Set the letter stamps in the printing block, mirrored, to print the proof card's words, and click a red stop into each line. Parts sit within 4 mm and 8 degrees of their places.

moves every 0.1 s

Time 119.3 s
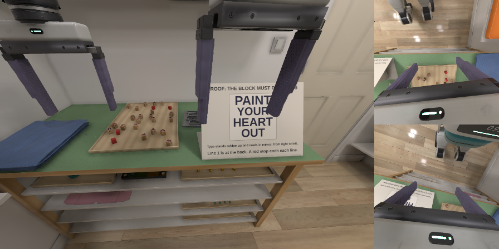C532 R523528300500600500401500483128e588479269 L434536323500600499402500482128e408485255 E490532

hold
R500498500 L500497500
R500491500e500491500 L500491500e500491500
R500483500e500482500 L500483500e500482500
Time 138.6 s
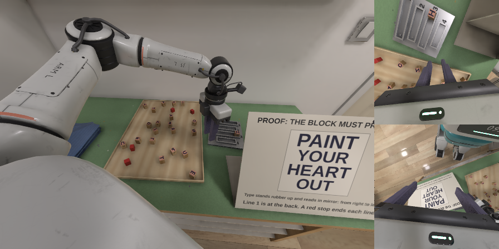C542 R567524264500600500418500557128e592475196 L520599337501600501542501409031e448516333 E534543

L459500449498471501500
L466500444498471501500e474488494
L475501446499474501500
L483501450499477501500
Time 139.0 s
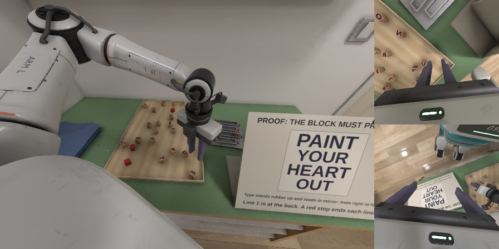C542 R567524264500600500418500557128e592475196 L506599315501600501574500433031e436511331 E534543

L490503460498482501500
L495504472499488500500
L498508483499493500500
L499511492
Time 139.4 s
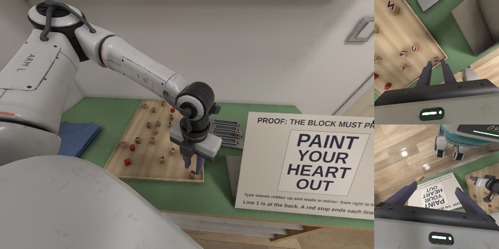C542 R567524264500600500418500557128e592475196 L504602304501600501584500446031e438510331 E534543

L499510497499499501500
L500506500
L501503500
hold
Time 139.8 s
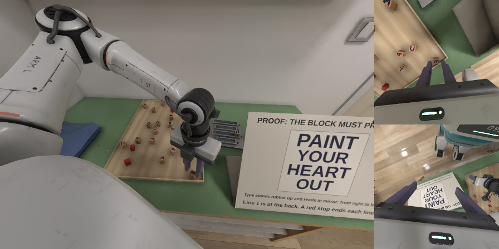C542 R567524264500600500418500557128e592475196 L504604304500600500585500447031e439511332 E534543

hold
L499505500500499500500
L499510499e502502501
L499513499500499500500e504502501
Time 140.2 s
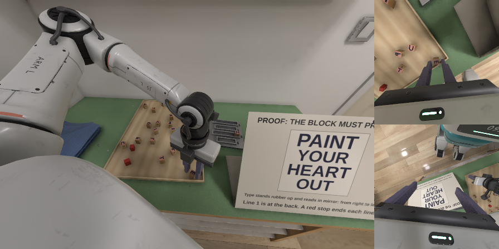C542 R567524264500600500418500557128e592475196 L504607303500600500585500448031e440512332 E534543

L500513500
L500510500
L500506500500500500469
L500503500
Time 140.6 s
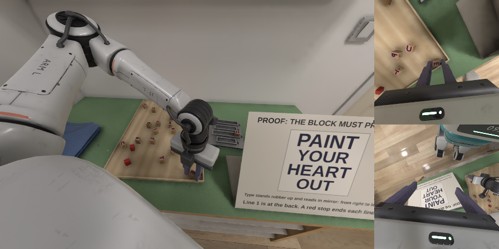C542 R567524264500600500418500557128e592475196 L504611303500600500585500448031e441513332 E534543

hold
hold
hold
hold
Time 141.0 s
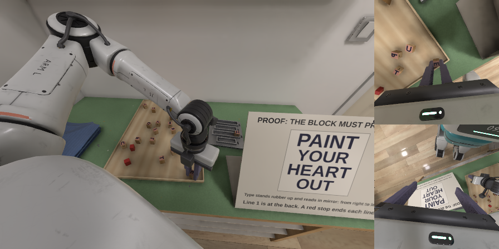C542 R567524264500600500418500557128e592475196 L504611303500600500585500448019e441513332 E534543

L500498500
L500491500
L500483500
L500477499
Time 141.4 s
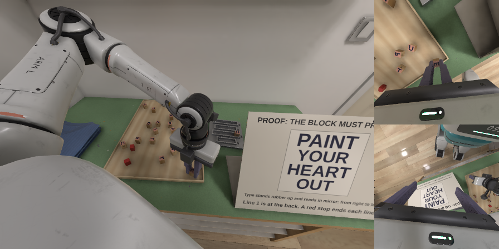C542 R567524264500600500418500557128e592475196 L504606303500600500586500448019e440512332 E534543

L501475501500501500500
L506478507500504500500
L512483516500509500500
L520489532500518501500
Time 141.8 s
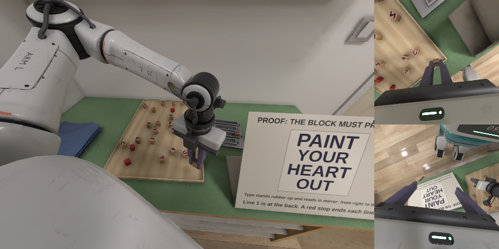C542 R567524264500600500418500557128e592475196 L508597308500600500580500439019e438509331 E534543

L527493546500526500500e513505503
L528497553500529500500e516507504
L527499555501529499500
L529500554502529499500
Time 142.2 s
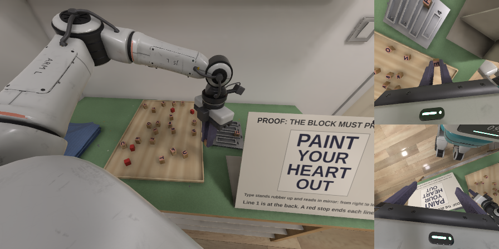C542 R567524264500600500418500557128e592475196 L520596331500600499547499412019e445513332 E534543

L532501552502529499500
L538501546502529500500
L544500539502529500500
L546500528502526499500
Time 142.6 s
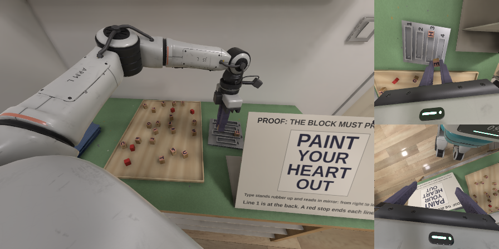C542 R567524264500600500418500557128e592475196 L537596349499600499506499400019e462519332 E534543

L543501517501523499500
L534503509501517499500
L525505504502512500500
L514507501502507500500
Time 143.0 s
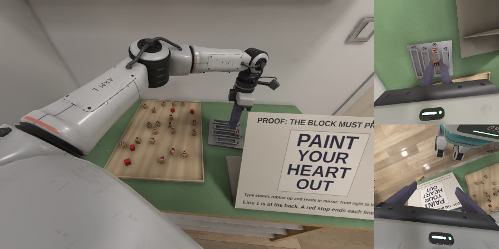C542 R567524264500600500418500557128e592475196 L550597352499600500483499401019e479524328 E534543

L506510500
L502509501
L501505500500500499500
L501502500
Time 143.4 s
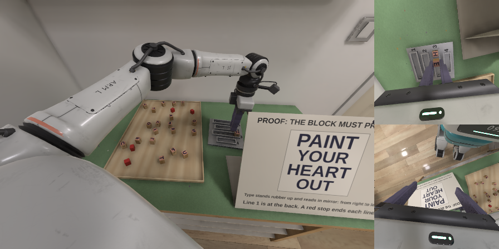C542 R567524264500600500418500557128e592475196 L551600352500600500482500402019e480526327 E534543

L500501500
hold
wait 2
L500503500
L500507500500501500500
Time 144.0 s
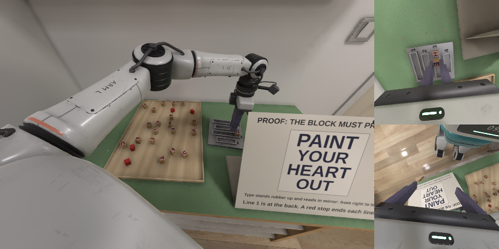C542 R567524264500600500418500557128e592475196 L551601352500600500482500402019e480526328 E534543

L500511499
L500513499
L501512500
L501510501
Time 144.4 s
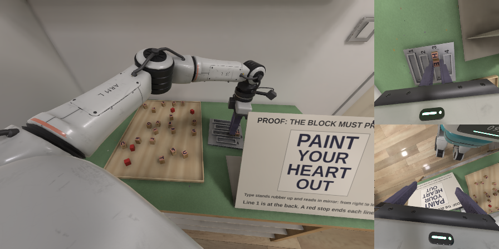C542 R567524264500600500418500557128e592475196 L551606352500600500481500402019e480529328 E534543

L501508500
L502507500
L502505499
L501503500
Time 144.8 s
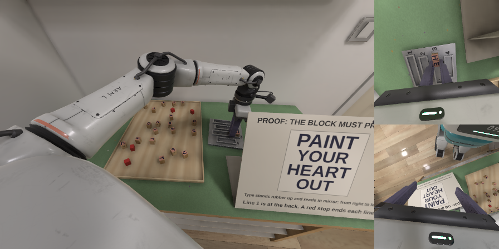C542 R567524264500600500418500557128e592475196 L552609352500600500481500402019e481530327 E534543

hold
hold
L500500500500500500512
hold
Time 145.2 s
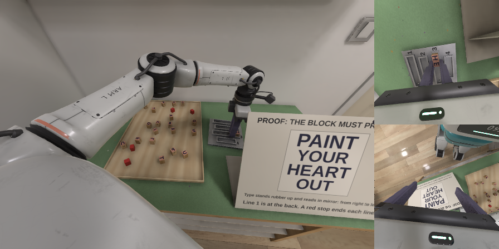C542 R567524264500600500418500557128e592475196 L552609352500600500481500402020e481530327 E534543

hold
hold
L500499500
L500495500
L500490500
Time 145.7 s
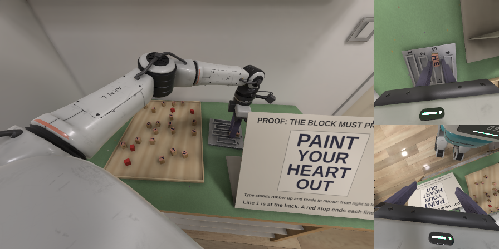C542 R567524264500600500418500557128e592475196 L552609352500600500481500402031e481530327 E534543

L500486500
L499484500
L491485504500502500500
L480487510500505500500
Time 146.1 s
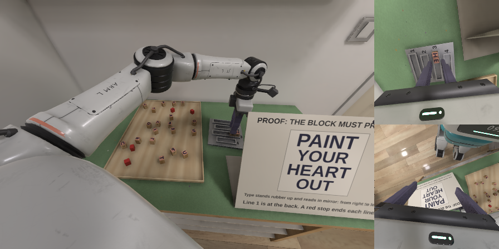C542 R567524264500600500418500557128e592475196 L550602353500600500480500402031e479527328 E534543

L463491519500509500500e468490512
L449495526500512501500e456492513
L442497529500514501500e451496512
L443499529499514500500e453499509
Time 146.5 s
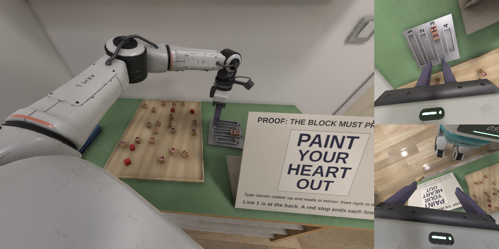C542 R567524264500600500418500557128e592475196 L531599363500600501464501407031e462523333 E534543

L449500527499512500500
L456501522500511501500
L466503516500508501500
L477505512500505501500
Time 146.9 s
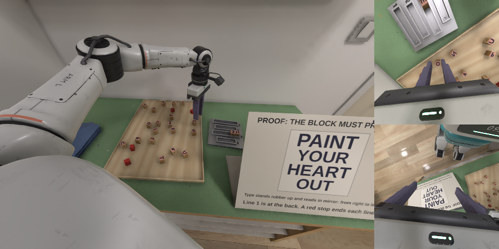C542 R567524264500600500418500557128e592475196 L511600373501600500449500414031e446524335 E534543

L487509507500503501500
L494510503
L498508501
L500505500
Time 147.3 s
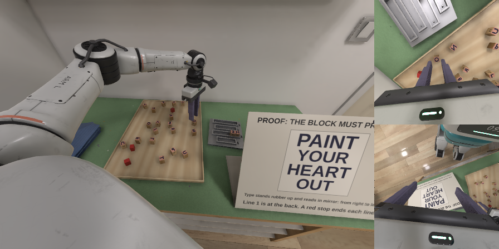C542 R567524264500600500418500557128e592475196 L508603375500600500447500415031e444526335 E534543

L501503500
L501502500
L500501500
hold
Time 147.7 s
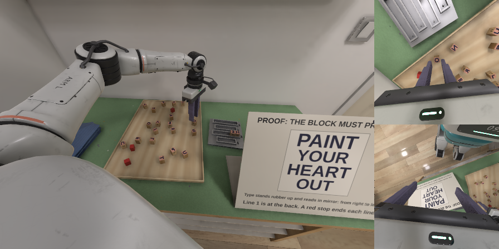C542 R567524264500600500418500557128e592475196 L508604375500600500447500415031e445527336 E534543

hold
L501504498
L502509497
L501513498500499500500
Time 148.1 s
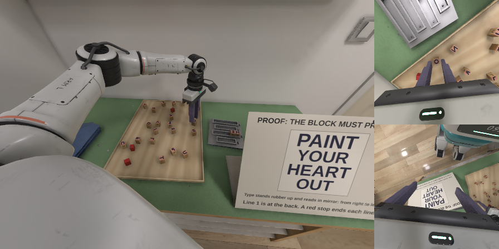C542 R567524264500600500418500557128e592475196 L508607374500600500447500415031e445527336 E534543

L500514499
L500511500
L500507500500500500469
hold
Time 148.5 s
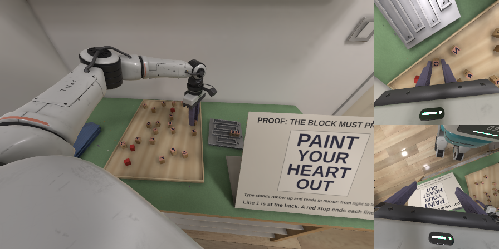C542 R567524264500600500418500557128e592475196 L508611374500600500448500415031e445529336 E534543

hold
hold
hold
hold
L500499500
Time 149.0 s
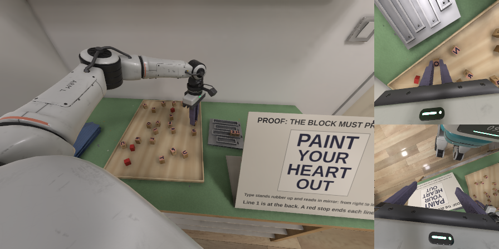C542 R567524264500600500418500557128e592475196 L508611374500600500448500415019e445529336 E534543

L500491500
L500483500
L500476500
L500475499
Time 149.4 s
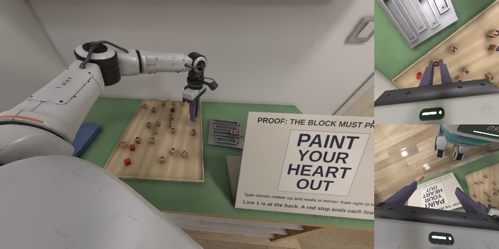C542 R567524264500600500418500557128e592475196 L508605374500600500448500415019e444527336 E534543

L506478495500498500500
L514483489500496500500
L527489479500494500500e516490498
L538493471499491500500e525490497
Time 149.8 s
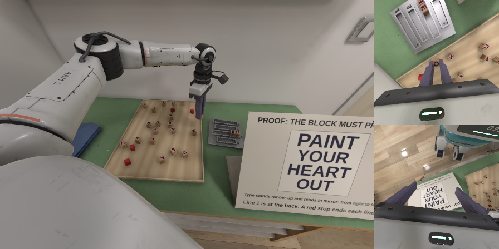C542 R567524264500600500418500557128e592475196 L517596367500600500454500411019e448522335 E534543

L542496468500489500500
L542499467500489500500
L542500467500489500500
L541500468499490499500
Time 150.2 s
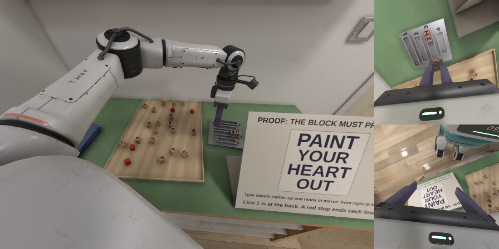C542 R567524264500600500418500557128e592475196 L535596353499600500470500405019e462520333 E534543

L537500471499491499500
L532501475500492499500
L524503482500494500500
L516505488500496500500
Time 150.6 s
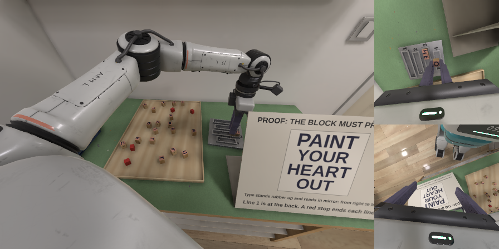C542 R567524264500600500418500557128e592475196 L547597343499600500480500402019e473521329 E534543

L509507493500497499500
L504509497
L501508499
L500506500
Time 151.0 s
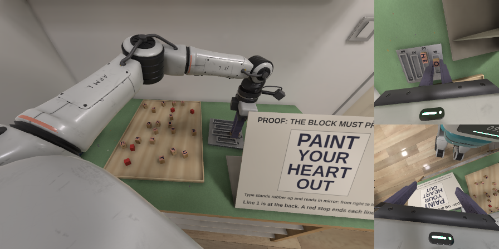C542 R567524264500600500418500557128e592475196 L549600342500600500482500402019e475522329 E534543

hold
L500501500
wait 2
L500503501
L500507502
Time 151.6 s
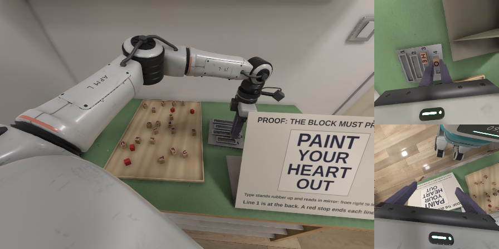C542 R567524264500600500418500557128e592475196 L549601342500600500482500402019e475523329 E534543

L500511501
L500513500
L500512500
L500510500
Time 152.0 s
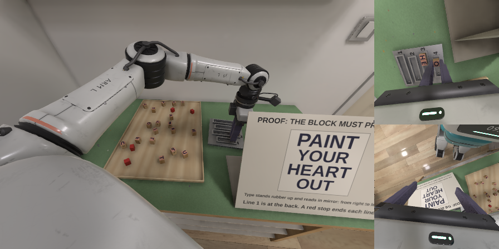C542 R567524264500600500418500557128e592475196 L549605342500600500482500402019e476525329 E534543

L501508500
L502507500
L502505500
L501503500
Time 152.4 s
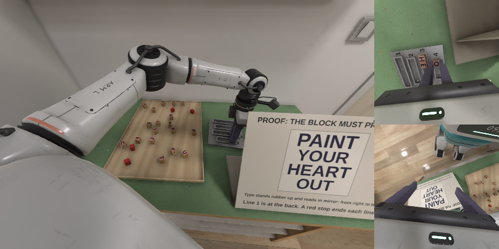C542 R567524264500600500418500557128e592475196 L550609342500600500482500402019e477527329 E534543

hold
hold
L500501500500500500512
hold
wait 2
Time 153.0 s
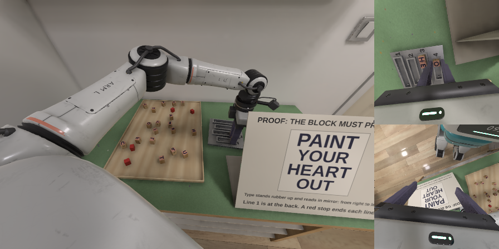C542 R567524264500600500418500557128e592475196 L550609342500600500482500402031e477527329 E534543

hold
hold
L500496500
L500492500
L500487500
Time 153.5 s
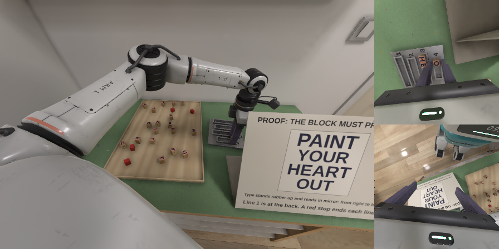C542 R567524264500600500418500557128e592475196 L550608342500600500482500402031e476526329 E534543

L500485500
L495485502
L486486506500498501500e488487502
L471489511500495500500
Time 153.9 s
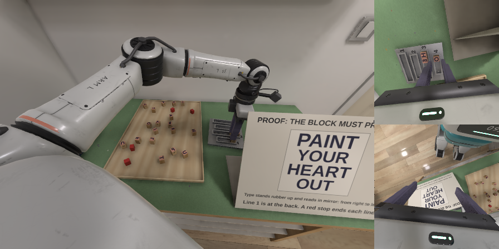C542 R567524264500600500418500557128e592475196 L548602343500600500482500402031e474522330 E534543

L453493516500492500500
L439496516500490500500
L435498511499489500500
L435500505499489501500
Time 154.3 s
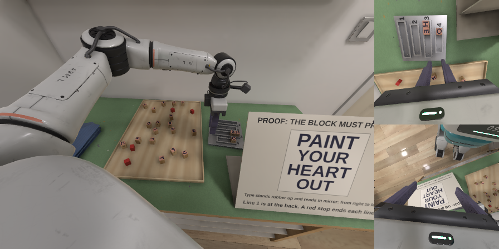C542 R567524264500600500418500557128e592475196 L523599349501600500497500400031e450519334 E534543

L435501500500490501500
L435500497500490501500
L435500493499489501500e438503485
L434500490499489501500e440507480
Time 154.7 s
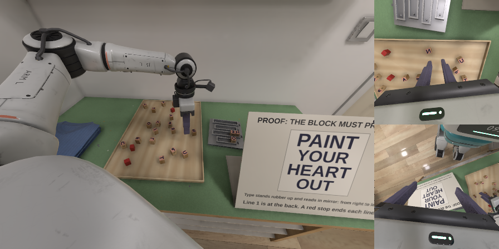C542 R567524264500600500418500557128e592475196 L495599349501600501513501401031e422520331 E534543

L435500487499490501500e441513475
L436500487499490501500
L436501486500490501500
L435501486500489501500
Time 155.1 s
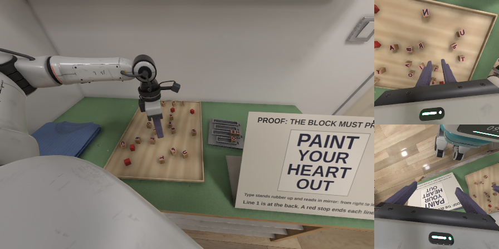C542 R567524264500600500418500557128e592475196 L467599343501600501528500404031e395529317 E534543

L435500487499489501500
L439500490499490502500
L445500492499492502500
L455501495500493502500e483525466
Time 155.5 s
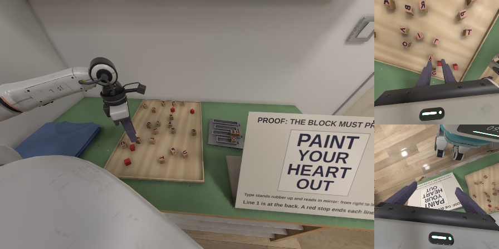C542 R567524264500600500418500557128e592475196 L441599338501600500542500409031e379544297 E534543

L467504497500495501500e491519476
L479507499499497501500e495512485
L489510500
L496510501500499501500
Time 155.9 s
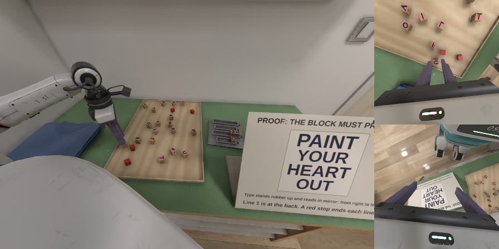C542 R567524264500600500417500556128e592475196 L431602337501600500546499411031e376550289 E534543

L499507500
L500503500
L500502500
hold
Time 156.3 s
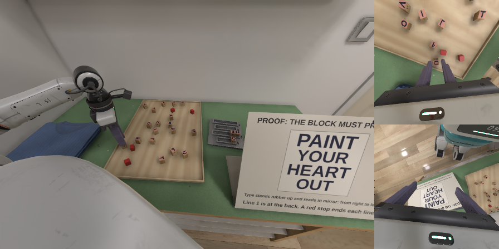C542 R567524264500600500418500557128e592475196 L431604337500600500547500412031e375550288 E534543

hold
hold
L500504502500501500500
L499509503500502500500
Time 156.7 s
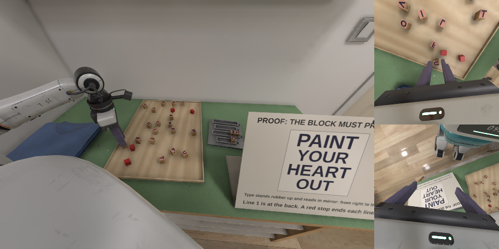C542 R567524264500600500418500557128e592475196 L431606338500600500546500411031e375550288 E534543

L499513502500502500500
L500514500
L500510500
L500506500500500500469
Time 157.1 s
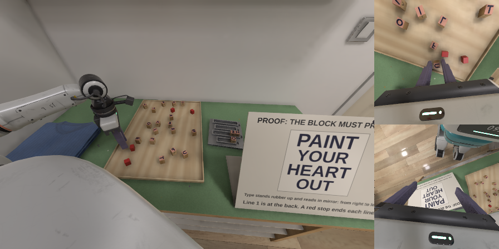C542 R567524264500600500418500557128e592475196 L431611338500600500545500411031e375549288 E534543

hold
hold
hold
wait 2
L500499500
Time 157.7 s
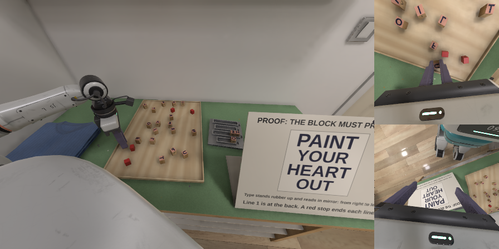C542 R567524264500600500418500557128e592475196 L431611338500600500545500411019e375549288 E534543

L500492500
L500483500
L500476500e502502504
L501474500500499501500
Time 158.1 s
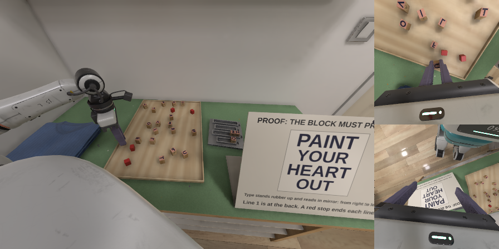C542 R567524264500600500418500557128e592475196 L431605338500600500545500411019e375550289 E534543

L509478500500494500500
L521484501500487500500
L538489502499476500500
L554493503499467500500
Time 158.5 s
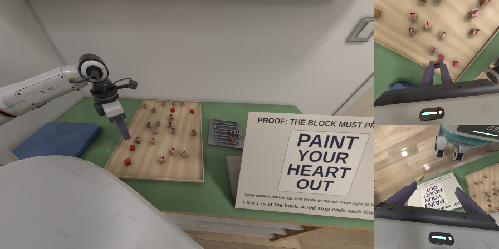C542 R567524264500600500418500557128e592475196 L440597339500600500562500422019e379544297 E534543

L561497503500462499500
L562499503500461498500
L562500502500461498500
L562500503500461499500e548468537
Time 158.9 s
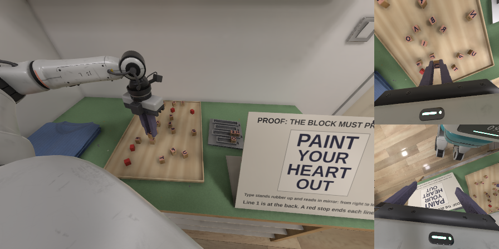C542 R567524264500600500418500557128e592475196 L467596340499600500595501468019e396529317 E534543

L562500503500461499500e553470532
L562500504500461498500e556477527
L562501504500460498500e557482522
L563500503500460498500
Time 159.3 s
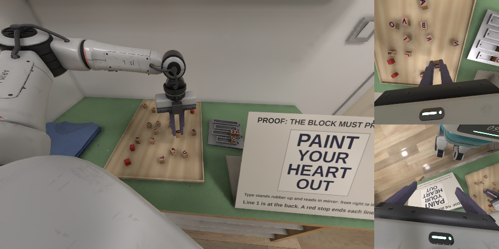C542 R567524264500600500418500557128e592475196 L493596341499600499596501527019e420517329 E534543

L562500503501461499500
L562500504501461499500
L562500504500461499500
L561500504500462499500
